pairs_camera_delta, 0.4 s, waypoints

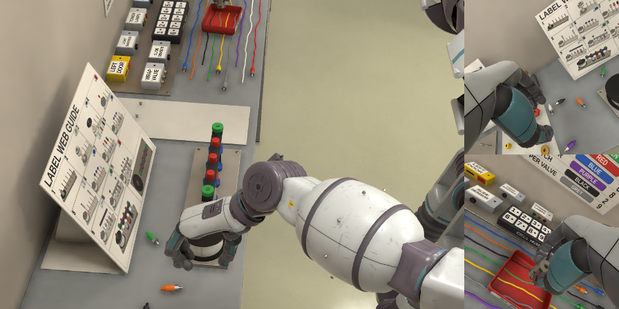R -34 -509 2245, -2 75 66, -100 -8 5, 17, tips 22 41 153, 34 75 154, 8 80 154. L -48 191 1303, -2 74 67, 100 7 -4, 44, tips 21 -26 153, 30 -90 155, 6 -90 154. Base. Camera 2088, 2 -74 -67

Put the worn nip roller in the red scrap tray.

R: position x=-1 y=+32 z=+27 grip=-15 thumb thumb_x=+2 thumb_y=+21 thumb_z=-7 index index_x=-2 index_y=-9 index_z=-3 middle middle_x=+0 middle_y=-13 middle_z=-5 | L: position x=+0 y=+0 z=+0 thumb thumb_x=+0 thumb_y=+1 thumb_z=+0 index index_x=+0 index_y=+1 index_z=+0 middle middle_x=+0 middle_y=+0 middle_z=+0 | base forward=+0 left=+0 turn_left=+0.0
